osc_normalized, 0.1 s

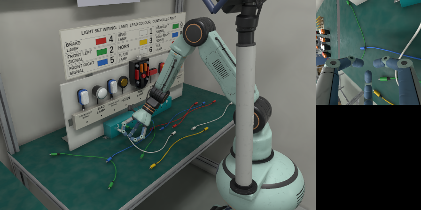R 444 195 87, 21 65 -73, -43 -61 -66, 25, tips 0 -21 133, 18 11 132, -18 10 133. Base. Camera -292 937 774, 54 -71 -44, -79 -62 2

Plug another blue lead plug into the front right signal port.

[0.005, 0.040, -0.017, -0.046, -0.030, 0.162, 0.64, 0.000, 0.000, 0.000, 0.000, 0.000, 0.000, 0.000, 0.000, 0.000, 0.000, 0.000, 0.000]
